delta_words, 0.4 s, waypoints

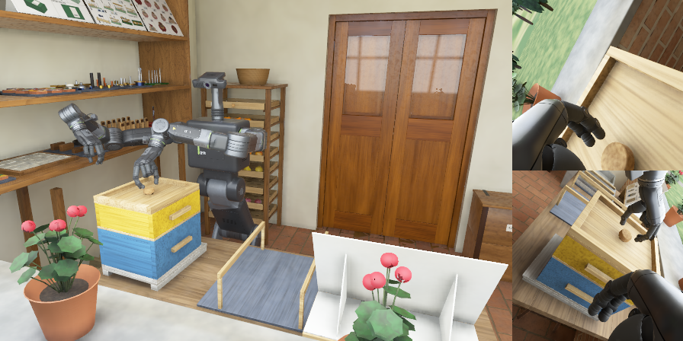R -689 399 1530, 0 100 0, 87 0 -49, 36, tips 15 21 124, 23 72 126, 7 72 125, -10 41 66, -21 39 59. L -407 437 1337, 20 96 -17, 63 1 78, 50, tips 15 -14 124, 24 -79 125, 6 -79 125, -10 -40 66, -22 -39 59. Base. Camera 785, 0 27 96, 100 -1 0

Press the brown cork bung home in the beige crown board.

R right 0 open 1t500500500i500501500m500500500r500500499l500500500 L up 1 tipaway 1 tipleft 2 close 24t500487500i500513500m500513500l501500500 B500500500
